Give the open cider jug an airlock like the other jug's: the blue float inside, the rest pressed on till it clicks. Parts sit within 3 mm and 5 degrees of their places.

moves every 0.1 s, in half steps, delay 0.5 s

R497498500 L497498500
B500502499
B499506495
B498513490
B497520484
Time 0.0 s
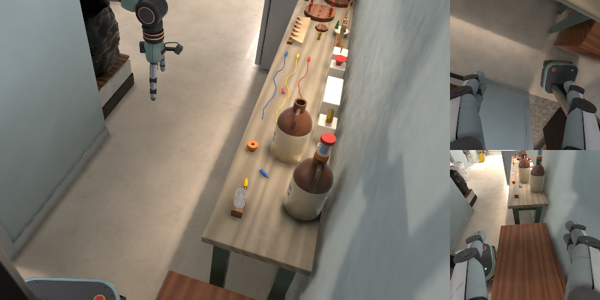C547 R494688283533549581593496465126t500425646i512574647m488574647e400641257 L459683493500600500501500400126t500575645i512426647m488426647e387593507

B496527479
B495534474
B494540470
B493545465
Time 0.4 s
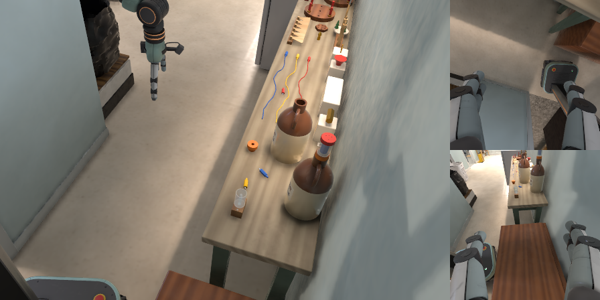C547 R493688283534548581593497463126t500425646i512574647m488574647e398641259 L461682493500600500499500400126t500575645i512426647m488426647e389594508

B493549461
B493555457
B493560453
B492563451
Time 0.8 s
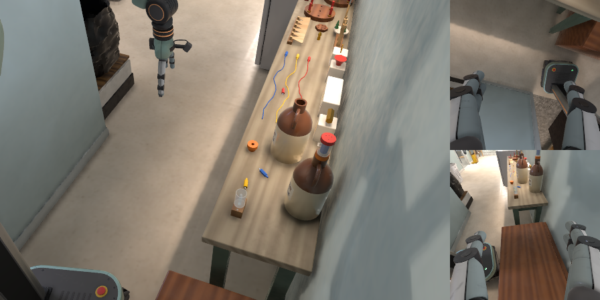C547 R484688288539548578590497457126t500425646i512574647m488574647e388641271 L468682500500600500492500400126t500575645i512426647m488426647e397594520

B492567448
B492568447
L497498500 B491572443
B491574442
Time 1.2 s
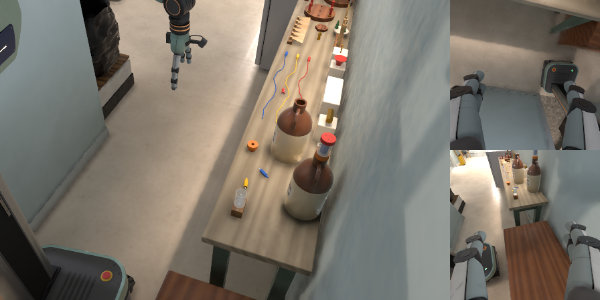C547 R472688295548548573585497447126t500425646i512574647m488574647e378641285 L479682508500600500481500402126t500575645i512426647m488426647e408594533

B491574443
B492574442
B492575441
B492574442
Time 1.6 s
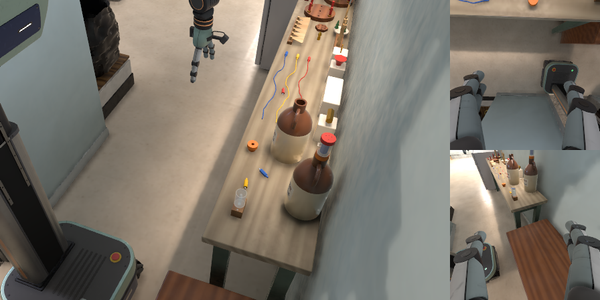C547 R455688311560549564574496433126t500425646i512574647m488574647e359641321 L499682519500600500464500407126t500575645i512426647m488426647e436594558

B491572444
B491569446
B491568447
B492565449
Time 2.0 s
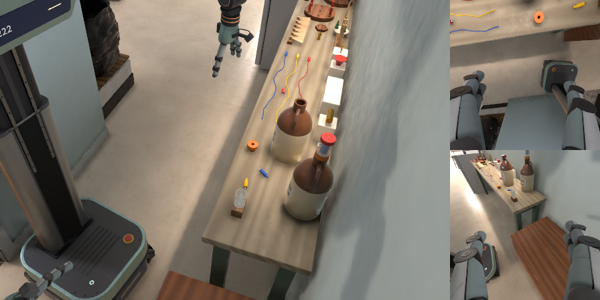C547 R443687326569549554564496423126t500425646i512574647m488574647e350641346 L517682526500600500451500413126t500575645i512426647m488426647e458594571

B493560452
B493556456
B493552460
B494547464
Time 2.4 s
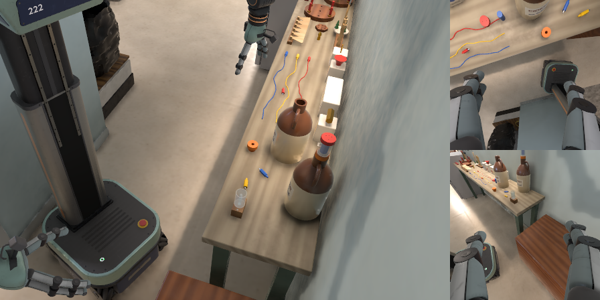C547 R432687347577549541548496413126t500425646i512574647m488574647e343641388 L541682530500600500436500423126t500575645i512426647m488426647e494594587

B494540468
B495534472
B496528478
B497522483
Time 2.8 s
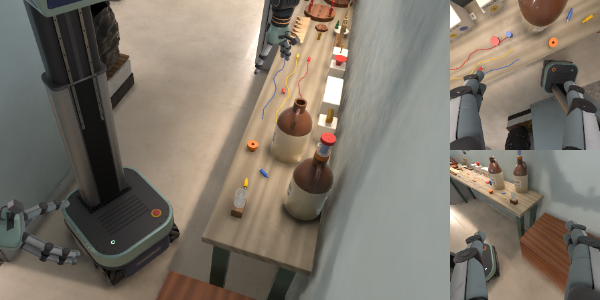C547 R426687363582549530536496407126t500425646i512574647m488574647e344641415 L558683530500600500426500432126t500575645i512426647m488426647e519594592

B497516488
B498508493
hold
hold
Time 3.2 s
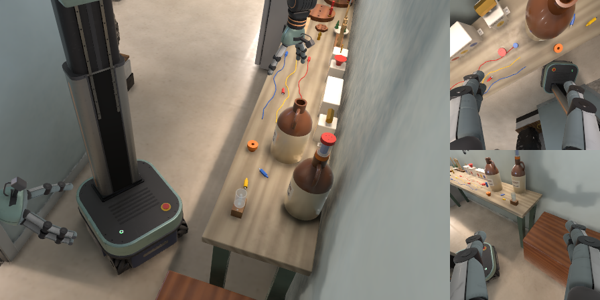C547 R424687373584549524529496404126t500425646i512574647m488574647e345641428 L568683529499600500421500438126t500575645i512426647m488426647e532594594

hold
hold
hold
hold
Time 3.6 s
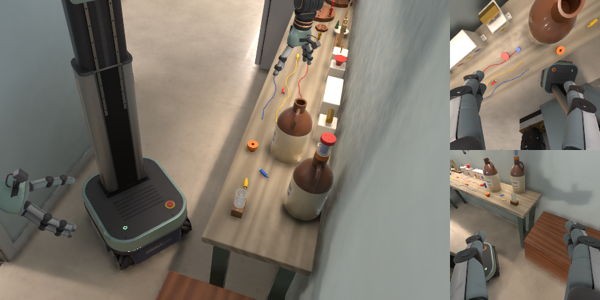C547 R423687377585549521526496404126t500425646i512574647m488574647e346641437 L572683528499600500419500441126t500575645i512426647m488426647e540594594

hold
hold
hold
L488502492t500497500i500504500m500504500
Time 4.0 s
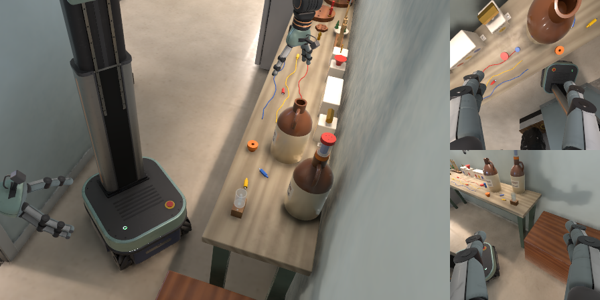C547 R422688376585549521526497404126t500425646i512574647m488574647e346641436 L571682527500600500419500441126t500575645i512426647m488426647e540594594

L479512481499498499500t500488500i500512500m500512500
L468528467496494496500t500488500i500512500m500512500
L461540456495492493500t500490500i500511500m500511500
L456560451493490490500t500493500i500511500m500511500
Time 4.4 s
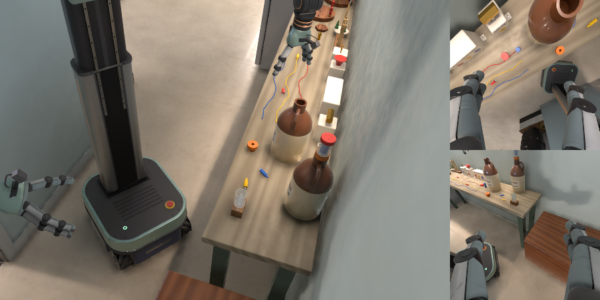C547 R423687376585549521526496404126t500425646i512574647m488574647e346641436 L572683528500600500419500441126t500575645i512426647m488426647e540594594

L454578452491488489500t500494500i500511500m500511500
L450586457491486486500t500494500i500511500m500511500
L444586454491484486500t500494500i500504500m500504500
L443580453488484486500t500493500i500504500m500504500
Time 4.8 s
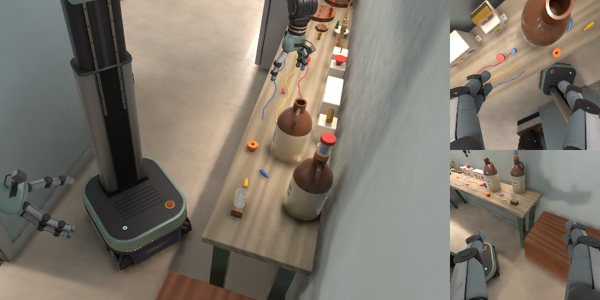C547 R423687376585549521526496404126t500425646i512574647m488574647e346641436 L567687523501600498421500439109t500564646i512438647m488438647e535608595

L443578450488484486500t500492500i500503500m500503500
L446580453491486486500t500501500
L452580455491488489500t500502500i500501500m500501500
L463576463493490490500t500498500i500501500m500501500
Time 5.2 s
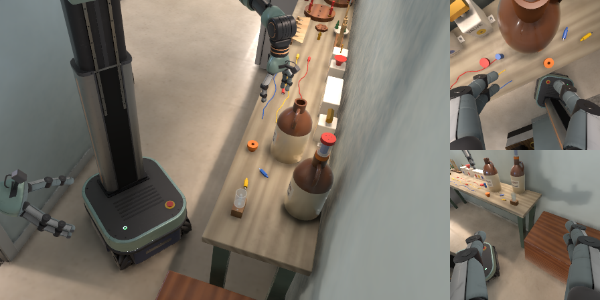C547 R422688376585549521526496404126t500425646i512574647m488574647e346641436 L556705511511599492428502430088t500556646i512450647m488450647e512642585

L478564474494492492500t500494500i500504500m500504500
L488550486t500497500i500501500m500501500
L497532497497498497500t500497500i500502500m500502500
L500516500t500499500i500499500m500499500
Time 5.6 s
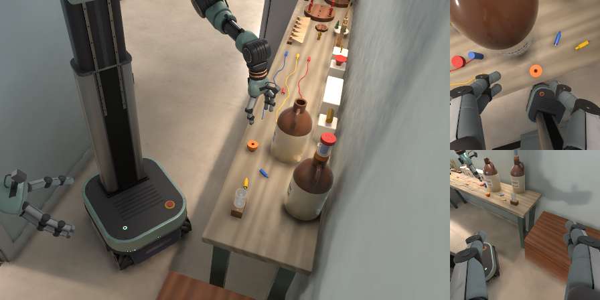C547 R422688376585549521526496404126t500425646i512574647m488574647e346641436 L545723500521597487436503423082t500552646i512453647m488453647e489656574

L500506503
hold
hold
hold
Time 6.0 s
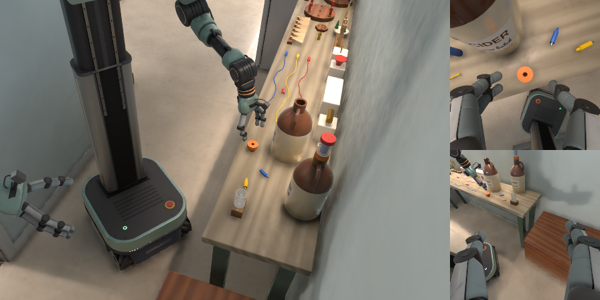C547 R422688376585549521526496404126t500425646i512574647m488574647e346641436 L542733496525596485439503421076t500548646i512455647m488455647e482658568

hold
hold
L502498504
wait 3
L503508500t500496500i500505500m500505500
L506522497
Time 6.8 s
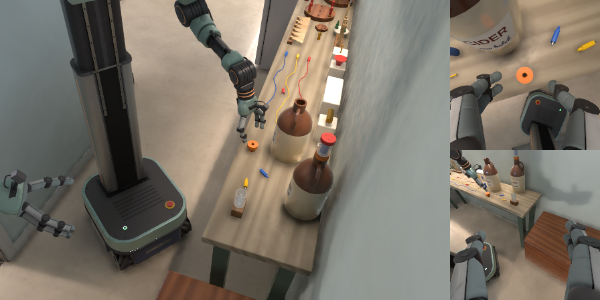C547 R422688376585549521526496404126t500425646i512574647m488574647e346641436 L542734496525596485439503421076t500547646i512454647m488454647e482659567

L508536497
L508546497t500496500i500505500m500505500
L506546497i500505500m500505500
L503538500t500496500i500505500m500505500
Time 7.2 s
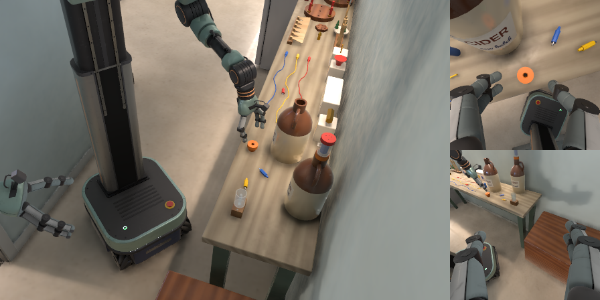C547 R422688376585549521526496404126t500425646i512574647m488574647e346641436 L543734497525596485439503421076t500547646i512454647m488454647e482659568

L500528503t500495500i500505500m500505500
L499516501i500505500m500505500
L499508501t500495500i500505500m500505500
Lt500495500i500505500m500505500
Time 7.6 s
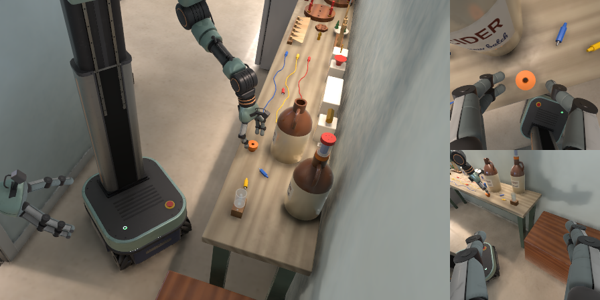C547 R422688376585549521526496404126t500425646i512574647m488574647e346641436 L544744495525596485439503421064t500542646i512461647m488461647e483659562

Lt500494500i500505500m500505500
L500498503t500494500i500506500m500506500
Lt500494500i500506500m500506500
Lt500494500i500506500m500506500
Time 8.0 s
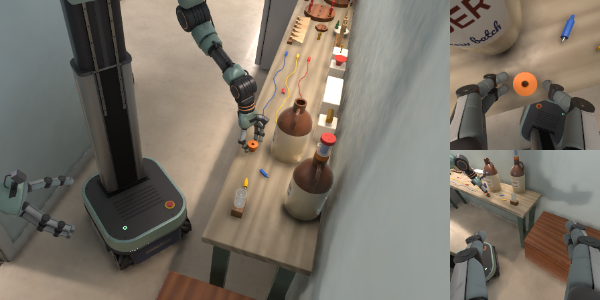C547 R422688376585549521526496404126t500425646i512574647m488574647e346641436 L544748495525596485439503421055t500538646i512466647m488466647e484660561

Lt500493500i500506500m500506500
Lt500493500i500506500m500506500
Lt500498499i500502499m500501499
Lt500493497i500506498m500505498
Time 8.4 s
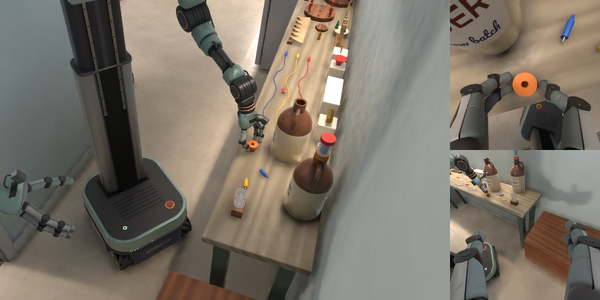C547 R422688376585549521526496404126t500425646i512574647m488574647e346641436 L544748495525596485439503421042t500531646i512472647m488472647e484660560

Lt500487495i500510497m500509497
Lt500482494i500513496m500513496
L499496501
L499484501499498499500t500484495
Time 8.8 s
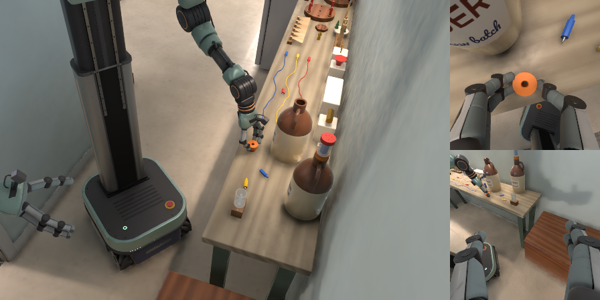C547 R422688376585549521526496404126t500425646i512574647m488574647e346641436 L544748495525596485439503421033t500526647i512476647m488476647e484660560

L500470503497498494500
L499446504495498490500
L499424504492496488500
L499408507489494485500
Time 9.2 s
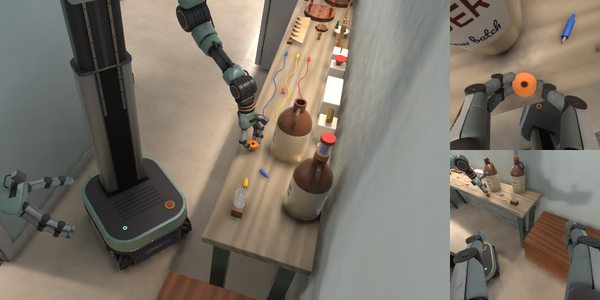C547 R422688376585549521526496404126t500425646i512574647m488574647e346641436 L544748495525596485439503421031t500525645i512476647m488477646e484660561

L500400511491494483500
L506396514492494485500
L513396518494494489500
L523404519497492497500
